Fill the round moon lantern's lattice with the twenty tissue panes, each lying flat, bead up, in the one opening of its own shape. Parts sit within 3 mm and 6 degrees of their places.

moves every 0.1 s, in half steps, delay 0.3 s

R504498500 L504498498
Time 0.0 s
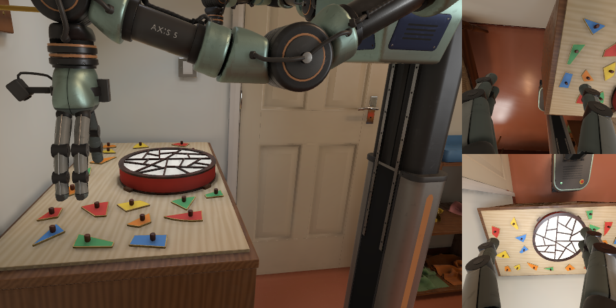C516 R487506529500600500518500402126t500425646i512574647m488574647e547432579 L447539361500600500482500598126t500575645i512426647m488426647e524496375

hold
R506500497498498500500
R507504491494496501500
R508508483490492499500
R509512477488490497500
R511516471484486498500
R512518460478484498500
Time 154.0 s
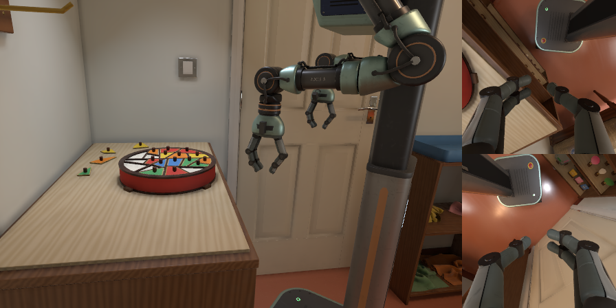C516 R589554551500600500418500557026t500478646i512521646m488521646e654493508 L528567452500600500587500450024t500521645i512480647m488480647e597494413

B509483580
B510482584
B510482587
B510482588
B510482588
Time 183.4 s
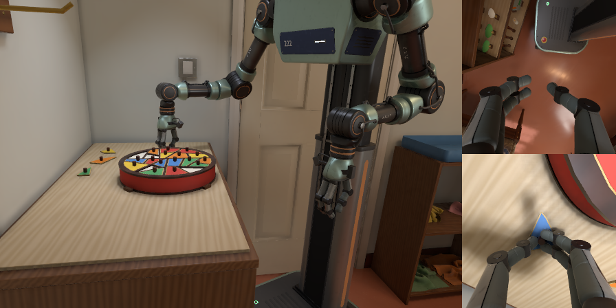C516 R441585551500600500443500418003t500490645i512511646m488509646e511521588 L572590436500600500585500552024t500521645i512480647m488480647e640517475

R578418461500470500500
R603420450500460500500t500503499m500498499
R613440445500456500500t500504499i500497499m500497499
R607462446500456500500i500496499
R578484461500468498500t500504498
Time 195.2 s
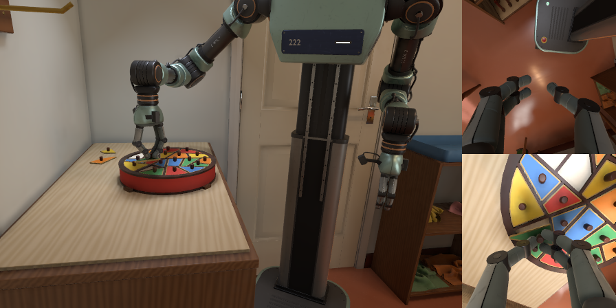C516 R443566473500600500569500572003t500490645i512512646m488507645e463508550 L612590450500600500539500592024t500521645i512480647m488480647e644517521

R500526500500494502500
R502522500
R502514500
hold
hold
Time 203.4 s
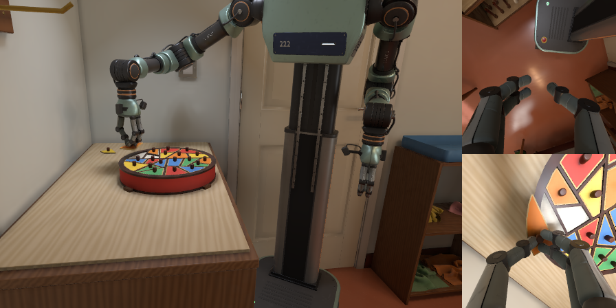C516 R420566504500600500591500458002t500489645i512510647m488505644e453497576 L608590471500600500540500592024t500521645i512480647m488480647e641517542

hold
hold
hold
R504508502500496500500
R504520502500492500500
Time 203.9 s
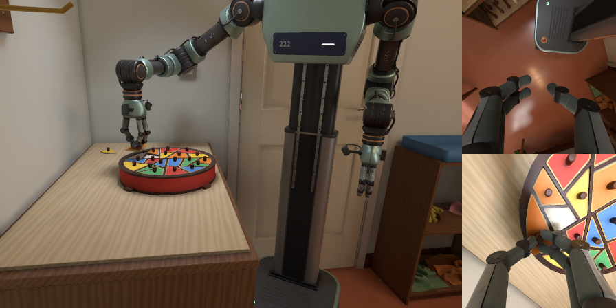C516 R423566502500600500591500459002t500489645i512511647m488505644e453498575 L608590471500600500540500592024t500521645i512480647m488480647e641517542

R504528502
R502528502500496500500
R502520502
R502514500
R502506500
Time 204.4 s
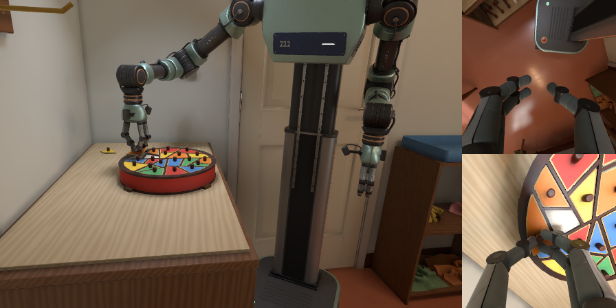C516 R423572503500600500593500463002t500489645i512510647m488505644e456502574 L608590471500600500540500592024t500521645i512480647m488480647e641517542

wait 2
Rt500502499i500496498
R502496500t500501500i500499500
R502494500t500499500i500502500m500502500
R502492500t500497500i500503500m500503500
R502484502t500496500i500504500m500505501
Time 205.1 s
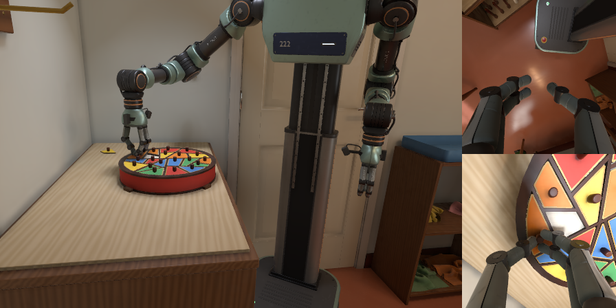C516 R423574503500600500593500463002t500489645i512511647m488505644e457504573 L608590471500600500540500592024t500521645i512480647m488480647e641517542

R498474502500502500500t500492500i500508500m500510501
R479462508500516500500t500493500m500511501
R458456519500532500500m500509501
R430468536500554500500t500497500m500506501
R409482550500572500500
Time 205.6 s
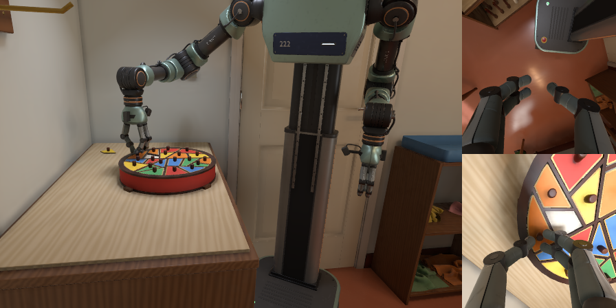C516 R422570503500600500593500462015t500483645i512517647m488512645e454499575 L608590471500600500540500592024t500521645i512480647m488480647e641517542

R404494563500582500500
R405496571500586502500
R412498580500590502500
R419498588500590502500
R432504596500588500500
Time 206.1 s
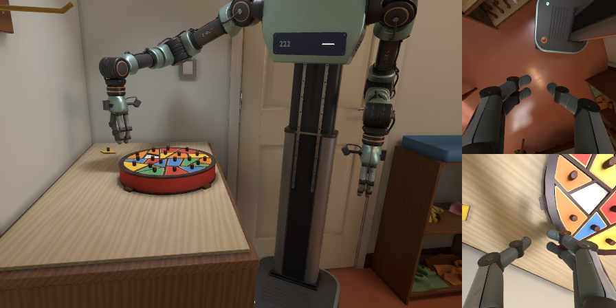C516 R402565515501600500558500419025t500479645i512520647m488520646e447486577 L608590471500600500540500592024t500521645i512480647m488480647e641517542

R439516603500586500500
R448538608500586502500
R458556609500582502500
R472558594500568500500
R483548568502548500500
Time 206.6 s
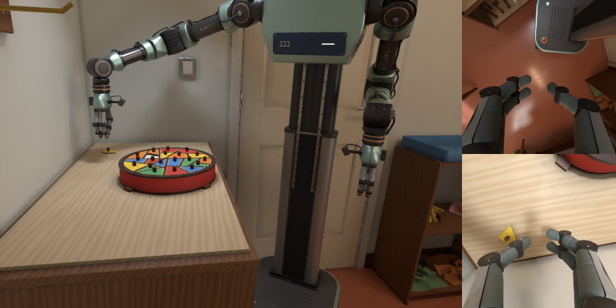C516 R383567538501600500484500401025t500479645i512520647m488520646e445480578 L608590471500600500540500592024t500521645i512480647m488480647e641517542

R494526535502524502500
R500510514502510502500
R502498504
hold
hold
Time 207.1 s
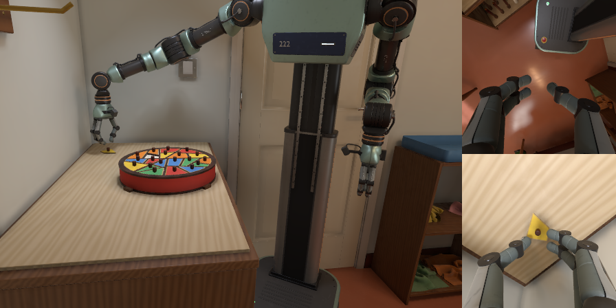C516 R377579556501600500442500418025t500479645i512520647m488520646e448488576 L608590471500600500540500592024t500521645i512480647m488480647e641517542

hold
R502510500t500504501i500494500m500496501
R502522502
R502532502t500504500i500494500m500495500
R502532500t500506500i500494500m500494500
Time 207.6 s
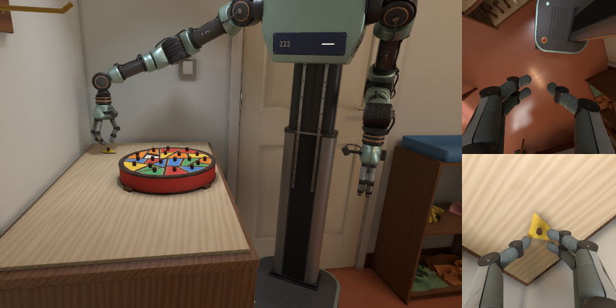C516 R377579557500600500442500418023t500479645i512519647m488519646e448489575 L608590471500600500540500592024t500521645i512480647m488480647e641517542

R504522498t500506500i500495500m500494500
R504510500t500505500m500495500
R502500502t500503499i500497499m500497499
Rt500505498i500494498m500496498
Rt500506497i500493497m500495498
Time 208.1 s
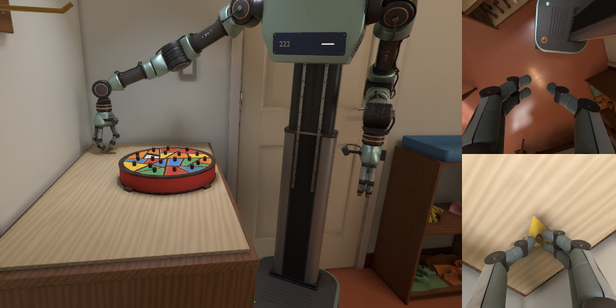C516 R377586557501600500442500418008t500487646i512511647m488511647e449494569 L608590471500600500540500592024t500521645i512480647m488480647e641517542

hold
Ri500494498
R502496500
R502486500
R501472494500496500500
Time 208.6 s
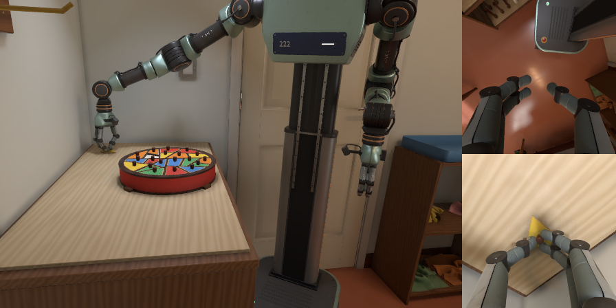C516 R377586557500600500442500418002t500489645i512510647m488506645e449494569 L608590471500600500540500592024t500521645i512480647m488480647e641517542

R503446473500482500500
R510428449498464500500m500499499
R523420415500438500500
R534430392500416500500t500504499
R543448380500402500500
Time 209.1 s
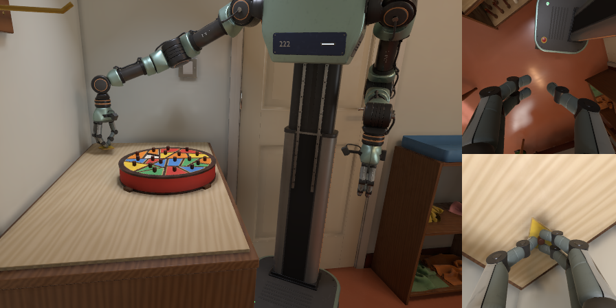C516 R378575550500600500457500410000t500490644i512509646m488506645e447488575 L608590471500600500540500592024t500521645i512480647m488480647e641517542

R552470386500398500500
R561488399500400498500
R572496405498398498500
R582498420498400500500
R593498431500398500500
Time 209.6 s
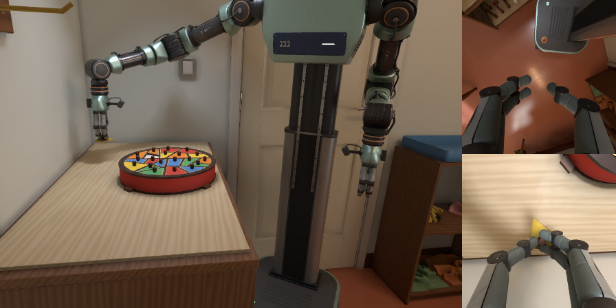C516 R391566521500600501541500409000t500491644i512508646m488506645e447488574 L608590471500600500540500592024t500521645i512480647m488480647e641517542

R606498442500396500500
R611498451500398498500
R619498465500400498500
R620498475500406498500
R603498486500424500500
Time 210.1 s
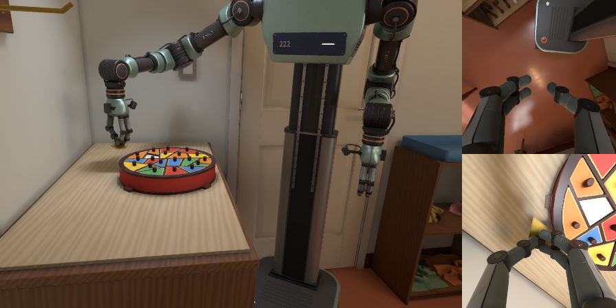C516 R416566505500600500597500477000t500491644i512508646m488506645e451495575 L608590471500600500540500592024t500521645i512480647m488480647e641517542

R581498491500444500500
R546498497500470498500
R518498498500488498500
R504498500
hold
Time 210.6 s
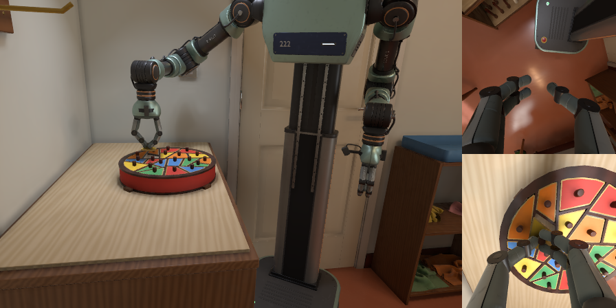C516 R435566502500600500596500527000t500491644i512508646m488506645e456499578 L608590471500600500540500592024t500521645i512480647m488480647e641517542

hold
hold
R500508502500496500500
R496520504500492500500
R496528504500492500500
R498526502
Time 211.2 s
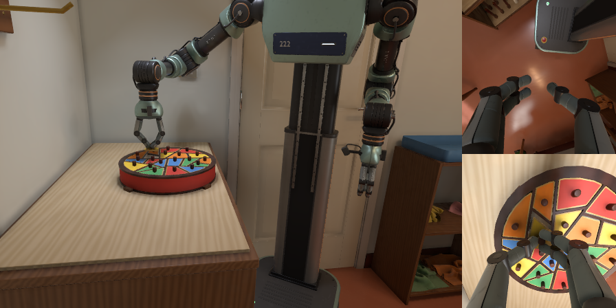C516 R436567502500600500596500528000t500491644i512508646m488506645e456500578 L608590471500600500540500592024t500521645i512480647m488480647e641517542

R502522500
R502514500
hold
R502500500
hold
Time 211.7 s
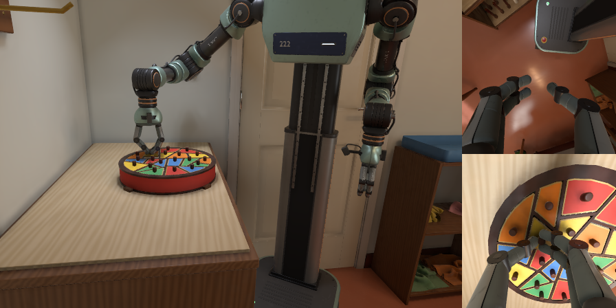C516 R435573503500600500595499533000t500491644i512508646m488506645e460505577 L608590471500600500540500592024t500521645i512480647m488480647e641517542

hold
Rt500503499m500500501
R502496500t500495500i500504500m500507502
R502494500t500481501i500518501m500521502
R502494502t500475501i500523500m500528501
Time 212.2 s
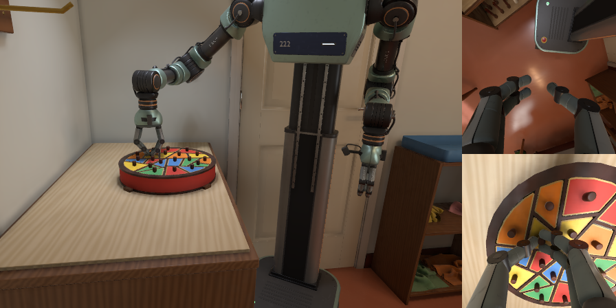C516 R435574503500600500595500533000t500491644i512508646m488506645e460505577 L608590471500600500540500592024t500521645i512480647m488480647e641517542

R502492502t500476501i500525500m500524500
R502486500m500515500
R502468500
R502450500
R504436496500510500500
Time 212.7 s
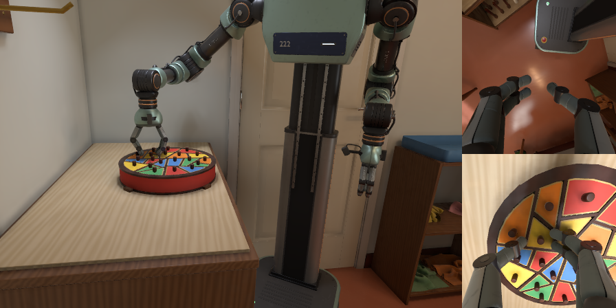C516 R435573503500600500595500533050t500465646i512532647m488533647e459503578 L608590471500600500540500592024t500521645i512480647m488480647e641517542

R507432491500522500500
R512432485500544500500
R515436476500562500500
R519438470500576500500
R519442470500578500500
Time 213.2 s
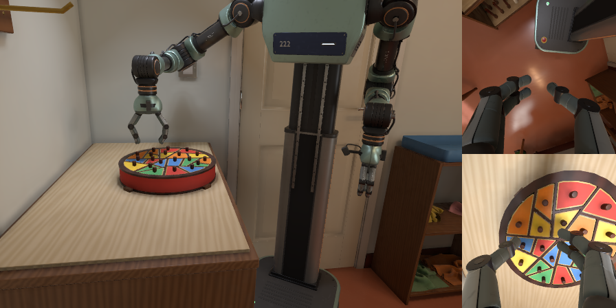C516 R436558501500600500598500517059t500461646i512538646m488537647e450491579 L608590471500600500540500592024t500521645i512480647m488480647e641517542

R515452476500566500500
R512464483500548500500
R507480491500528500500
R504492496500512500500
hold
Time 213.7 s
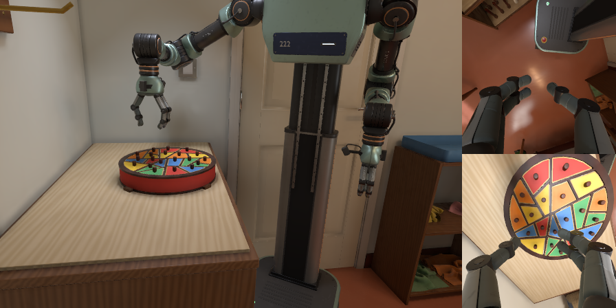C516 R439545495500600500593500463059t500461646i512538646m488537647e450494573 L608590471500600500540500592024t500521645i512480647m488480647e641517542

hold
R502498502500500500500
hold
hold
hold
